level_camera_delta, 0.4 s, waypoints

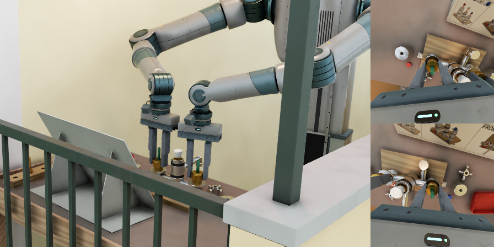R -62 611 1746, 0 100 0, -79 0 61, 38. L 65 612 1640, 0 100 0, -96 0 29, 39. Base. Camera 701, 1 26 96, 100 -4 0

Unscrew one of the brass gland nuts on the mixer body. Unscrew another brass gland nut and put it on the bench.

R500500500500449500515 L500500500500385500487 B500500500
